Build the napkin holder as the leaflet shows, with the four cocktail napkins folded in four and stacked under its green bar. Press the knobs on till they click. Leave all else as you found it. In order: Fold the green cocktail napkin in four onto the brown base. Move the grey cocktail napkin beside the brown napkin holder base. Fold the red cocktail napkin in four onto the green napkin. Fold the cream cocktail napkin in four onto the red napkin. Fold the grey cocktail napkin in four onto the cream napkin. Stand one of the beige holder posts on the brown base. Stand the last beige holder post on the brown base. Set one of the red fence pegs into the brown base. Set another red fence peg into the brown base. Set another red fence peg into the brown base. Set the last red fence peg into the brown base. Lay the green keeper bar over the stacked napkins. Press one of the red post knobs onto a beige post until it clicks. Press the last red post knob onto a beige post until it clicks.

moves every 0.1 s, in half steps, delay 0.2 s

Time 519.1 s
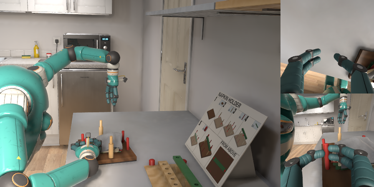C513 R445625561482500598598500518006t500486629i512510630m488510630e416613441 L464606659500600500543500410034t500526646i512475647m488475646e402548699

Ri500497499
hold
hold
Re492508502
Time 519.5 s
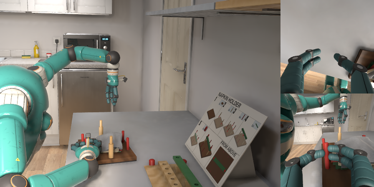C513 R445626561482500598598500518006t500486630i512509630m488510630e415615442 L464606659500600500543500410034t500526646i512475647m488475646e402548699

R501500498
R503500495t500503499m500497499e488512501
R503500495e488512501
R501500496e488512501
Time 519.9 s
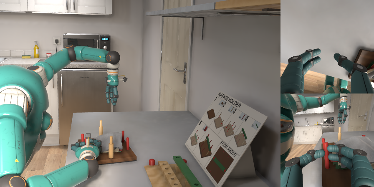C513 R446626561482500598598500518005t500486630i512508630m488509630e414616442 L464606659500600500543500410034t500526646i512475647m488475646e402548699

R501500496e488510501
Rt500504498i500498500m500497499e492506500
hold
hold
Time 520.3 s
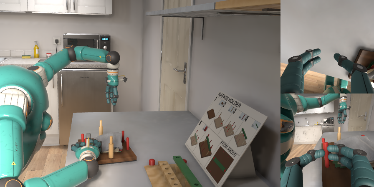C513 R446626560482500598598500518005t500486630i512508630m488509631e412618442 L464606659500600500543500410034t500526646i512475647m488475646e402548699

R501500498
hold
R501500498t500504498m500496498
hold
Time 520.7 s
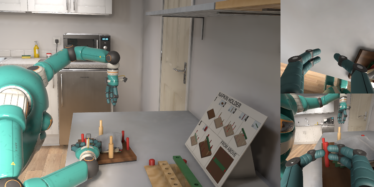C513 R446626559482500598598500518005t500487630i512508630m488509631e411618443 L464606659500600500543500410034t500526646i512475647m488475646e402548699

R501502498i500497499
Rm500496498
R500504500t500502499
Rt500502499i500499500
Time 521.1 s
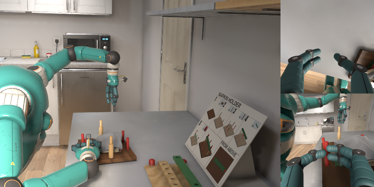C513 R446626559482500598598500518000t500490629i512506630m488506630e411618442 L464606659500600500543500410034t500526646i512475647m488475646e402548699

Ri500499500m500499500
Ri500499500m500499500
Rt500501500i500499500m500499500
Ri500499500m500499500
Rt500503499i500497499m500497499
R501500498t500505497i500496498m500496498
Rt500505497i500496498m500496498
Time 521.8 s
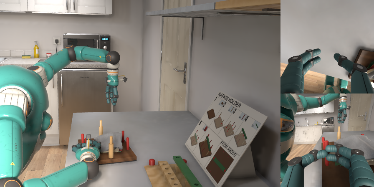C513 R446627559482500598598500518000t500493628i512504629m488503629e411618443 L464606659500600500543500410034t500526646i512475647m488475646e402548699

R499500498t500503499i500498499m500498499
Rt500499501i500500501m500500501
R500500500
R501498498
R501496496
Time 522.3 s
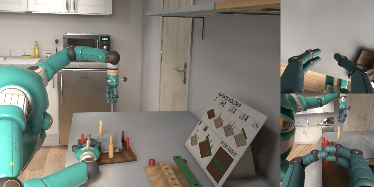C513 R446626559482500598598500518000t500493628i512503630m488503630e411618442 L464606659500600500543500410034t500526646i512475647m488475646e402548699

R500488494e495498497
R498476494e489502499
R499466496e495498497
R498458501
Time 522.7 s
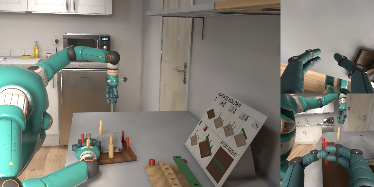C513 R446625558482500598598500518000t500493628i512503630m488503630e410618442 L464606659500600500543500410034t500526646i512475647m488475646e402548699

R497458503
R495462506
R497474509
R497488518
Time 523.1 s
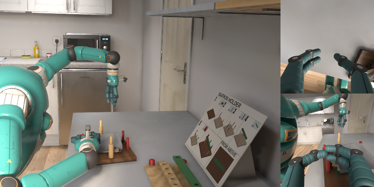C513 R446615558482500598598500518000t500493628i512503630m488503630e411615440 L464606659500600500543500410034t500526646i512475647m488475646e402548699

R496498520
R495500518
R497502511
hold
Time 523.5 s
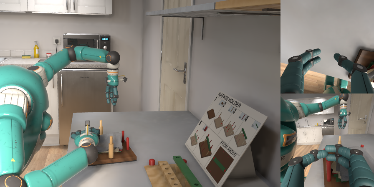C513 R445614561482500598598500518000t500493628i512503630m488503630e413615441 L464606659500600500543500410034t500526646i512475647m488475646e402548699

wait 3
R500502500
R499506498
R499508498
R500506500
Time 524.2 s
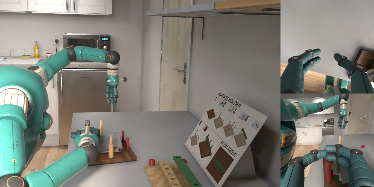C513 R445614562482500598598500518000t500493628i512503630m488503630e414616442 L464606659500600500543500410034t500526646i512475647m488475646e402548699

R500504500
R500502500
R499502498
R499502496
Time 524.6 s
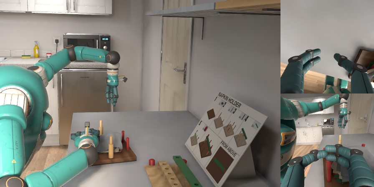C513 R445615562482500598598500518000t500493628i512503630m488503630e413616442 L464606659500600500543500410034t500526646i512475647m488475646e402548699

R499500496
R499500496
R499502498
R500504500
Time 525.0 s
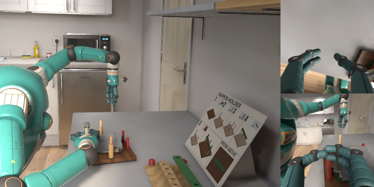C513 R444616561482500598598500518000t500493628i512503630m488503630e413616442 L464606659500600500543500410034t500526646i512475647m488475646e402548699

R500504500
R500506500
R500506500
R500508500
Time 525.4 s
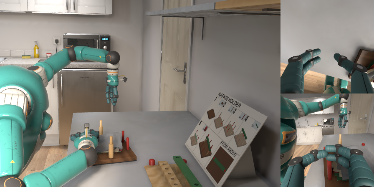C513 R444616561482500598598500518000t500493628i512503630m488503630e412617442 L464606659500600500543500410034t500526646i512475647m488475646e402548699

hold
hold
hold
R502508499
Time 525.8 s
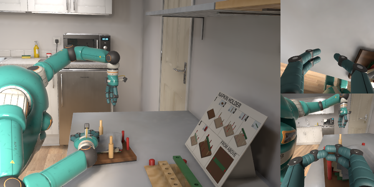C513 R444616561482500598598500518000t500493628i512503630m488503630e412617442 L463606659500600500543500410034t500526646i512475647m488475646e402548699

R502510499
hold
R499510498
R499512498
R502512499
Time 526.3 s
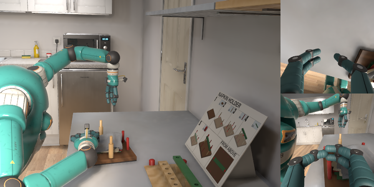C513 R444617561482500598598500518000t500493628i512503630m488503630e412617442 L463606659500600500543500410034t500526646i512475647m488475646e402548699

R502512499
R502512499
R500512500
R500512500
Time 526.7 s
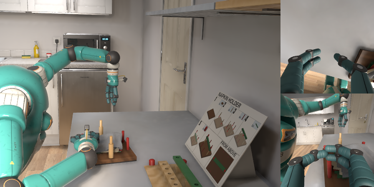C513 R444618561482500598598500518000t500493628i512503630m488503630e412618442 L463606659500600500543500410034t500526646i512475647m488475646e402548699

hold
R502510499
hold
R502510499
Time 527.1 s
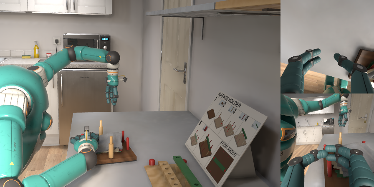C513 R444619561482500598598500518000t500493628i512503630m488503630e411618442 L463606659500600500543500410034t500526646i512475647m488475646e402548699

hold
hold
R500506500
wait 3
R500508500
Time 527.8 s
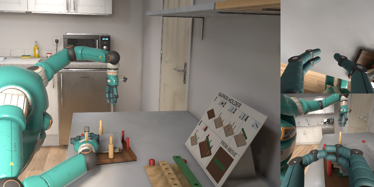C513 R444620561482500598598500518000t500493628i512503630m488503630e411618443 L463606659500600500543500410034t500526646i512475647m488475646e402548699

R500510500
R500512500
hold
R502512501
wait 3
R500510500
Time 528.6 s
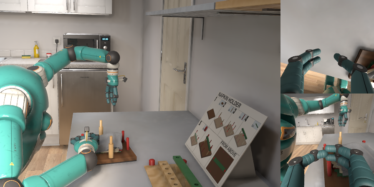C513 R444620561482500598598500518000t500493628i512503630m488502629e411619443 L463606658500600500543500410034t500526646i512475647m488475646e402548699

R500506500
R502502499
R502496499e503492497
R500484500
R502470499500500500500
R507456494491500498500
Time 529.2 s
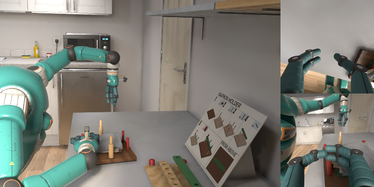C513 R444619561482500598598500518000t500493628i512503630m488503629e411618442 L463606659500600500543500410034t500526646i512475647m488475646e402548699

R511448486482500497500
R512446484478500496500
R511448486480500496500e524426482
R506468492487500498500e512462492
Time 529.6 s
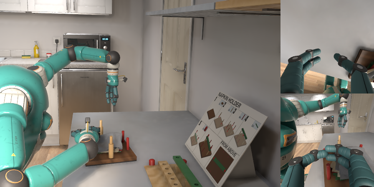C513 R446611559482507598598500518000t500493628i512503630m488503630e416608439 L464606659500600500543500410034t500526646i512475647m488475646e402548699

hold
hold
R500500500
R500500500t500500501
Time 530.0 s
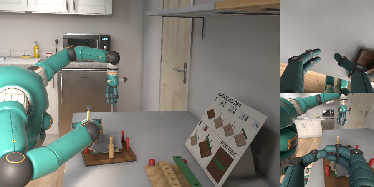C513 R447604557482518597598500518000t500493628i512503630m488503630e419597436 L464606659500600500543500410034t500526646i512475647m488475646e402548699

Rt500493507i500507506m500507506
Rt500474518i500525518m500525518
Rt500449519i500544520m500548521
Rt500444509i500559509m500554512
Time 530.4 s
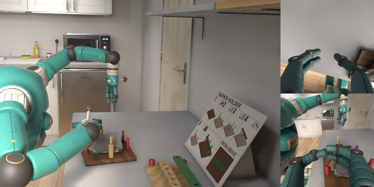C513 R447604557482518597598500518001t500489633i512507634m488507634e419598436 L464606659500600500543500410034t500526646i512475647m488475646e402548699

Ri500540501m500541500
Ri500523496m500524495
Rt500493498i500513497m500514496
hold
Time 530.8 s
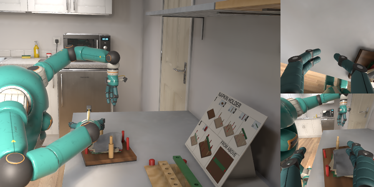C513 R447604557482518597598500518115t500431647i512564649m488563650e419598436 L464606659500600500543500410034t500526646i512475647m488475646e402548699

hold
R523494487487500498500i500500499m500500499
R548488473473500493500t500511499i500490499m500491499
R558484470467500493500i500489500m500489500
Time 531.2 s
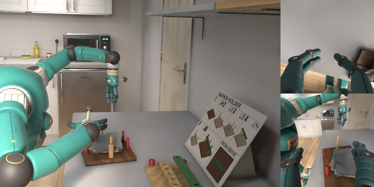C513 R447604557482518597598501518126t500427646i512574647m488573647e419598436 L464606659500600500543500410034t500526646i512475647m488475646e402548699

R558484470469500495500t500510499i500489500m500489500
R557486468469500495500t500507500i500489500m500489500
R555486469467502493500t500506500i500489500m500489500
R556484471467502493500t500505500i500489500m500489500
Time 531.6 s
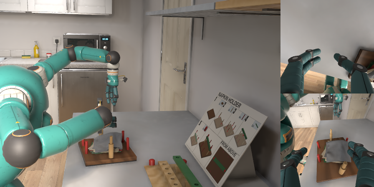C513 R461601549483544588598500518102t500440646i512559647m488559647e427579437 L464606659500600500543500410034t500526646i512475647m488475646e402548699

R558484470469502495500t500506500i500489500m500489500
R560488470469500495500t500507500i500489500m500489500
R562492469467500493500t500508500i500488500m500489500
R566496470467500493500t500508500i500488500m500488500
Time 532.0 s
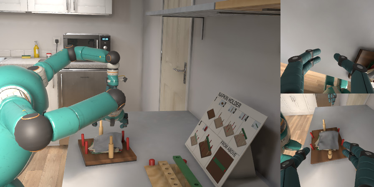C513 R473598542486564575598500518081t500447646i512545647m488545647e434572441 L464606659500600500543500410034t500526646i512475647m488475646e402548699

R571500471469500495500t500508500i500495500m500495500
R573506472471500494500t500509500i500495500m500495500
R575510472469502493500t500509500
R574510470469502493500t500502499i500496499m500496499
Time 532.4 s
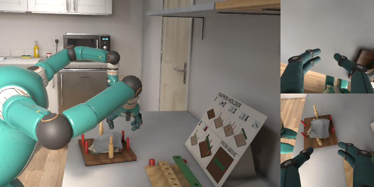C513 R486599536488579561598501518063t500456646i512536647m488536647e443574447 L464606659500600500543500410034t500526646i512475647m488475646e402548699

R574510470469500495500t500515497i500486497m500486497
R577510471469500495500t500502500i500499500m500499500
R577510471469500493500t500514498i500492499m500492499
R575510472469500493500t500498501i500506501m500506501
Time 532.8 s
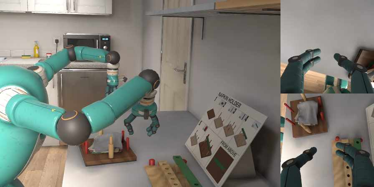C513 R503601529492591541598501518043t500467644i512527645m488527645e454575456 L464606659500600500543500410034t500526646i512475647m488475646e402548699

R575510472469500493500
R572512475469500493500
R566516476471500494500
R557520481480500496500
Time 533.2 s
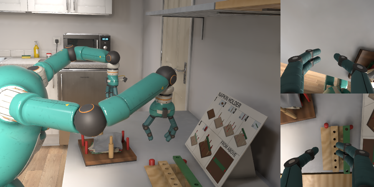C513 R519603522496598519598501518046t500468645i512531646m488531646e463573468 L464606659500600500543500410034t500526646i512475647m488475646e402548699

R550522487488500495500
R543526491493500496500
R538526495495500497500
R536526496495500497500
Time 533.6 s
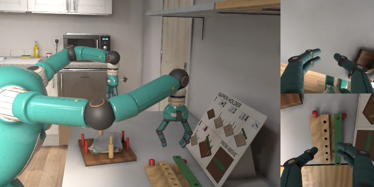C513 R531608518498600506598500518049t500467645i512532646m488533646e469571479 L464606659500600500543500410034t500526646i512475647m488475646e402548699

R536526496493500498500
R536526496493500498500
R532524497
R520516498498500499500
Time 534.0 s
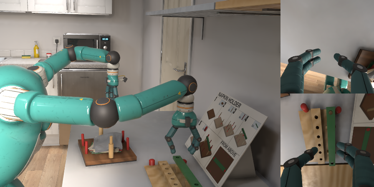C513 R539613517499600502598500517049t500466645i512533646m488533646e472572486 L464606659500600500543500410034t500526646i512475647m488475646e402548699

hold
hold
hold
R502512499
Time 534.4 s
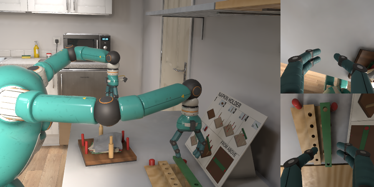C513 R543616517500600500598500517049t500466645i512533646m488533646e473572491 L464606659500600500543500410034t500526646i512475647m488475646e402548699

R502526499t500505500i500496500m500496500
R500532500t500501500i500498500m500498500
R500532500t500507498i500495499m500495499e498508494
R500530500t500499500i500501500m500501500
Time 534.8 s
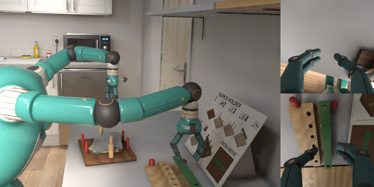C513 R543620517500600500598500517045t500469645i512531646m488531646e473573491 L464606659500600500543500410034t500526646i512475647m488475646e402548699

R500528500m500501500
R500530500i500502501
R500526500
R500524500
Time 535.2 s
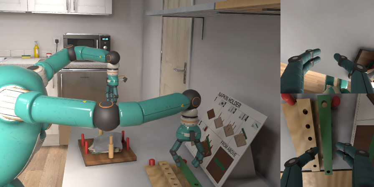C513 R543626517500600500598500517045t500469645i512531646m488530646e473576490 L464606659500600500543500410034t500526646i512475647m488475646e402548699

R500522500
R500514500
hold
R500500500
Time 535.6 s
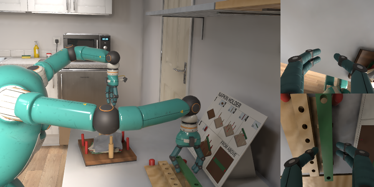C513 R543631517500600500598500517046t500468645i512531647m488531646e473579490 L464606659500600500543500410034t500526646i512475647m488475646e402548699

hold
Rt500504500i500495500m500496500
Rt500505500
Rt500505500i500495500m500496500
Rt500505500i500495500m500496500
Rt500505500i500495500m500496500
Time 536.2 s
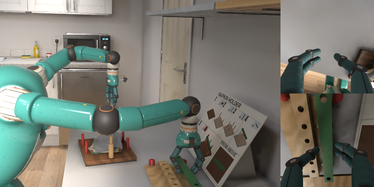C513 R543631517500600500598500517037t500473645i512527647m488527646e473579490 L464606659500600500543500410034t500526646i512475647m488475646e402548699

Rt500505500i500495500m500496500
Rt500505500i500495500m500496500
Rt500500501i500498500m500496500
Rt500499500i500500499m500499501
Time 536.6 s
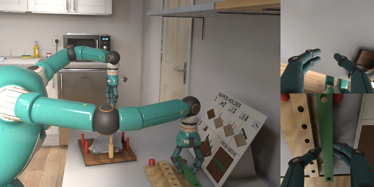C513 R543631517500600500598500517027t500478646i512522647m488523646e473579490 L464606659500600500543500410034t500526646i512475647m488475646e402548699

Rt500508497i500494498m500496499
Rt500516494i500488496m500491497
Rt500521492i500484495m500486495
hold
Ri500484495
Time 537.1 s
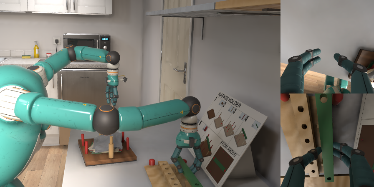C513 R543631517500600500599500517025t500479645i512521646m488521646e473579490 L464606659500600500543500410034t500526646i512475647m488475646e402548699

Rm500486495
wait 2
R500492500
R500484500
R500480500
R500482500
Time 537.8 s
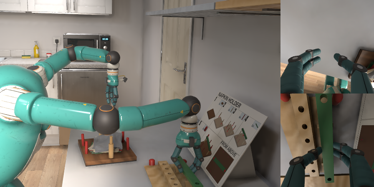C513 R543630517500600500598500517024t500480645i512521646m488521646e473578490 L464606659500600500543500410034t500526646i512475647m488475646e402548699

R500482500
R500480500
R500480500
R500480500
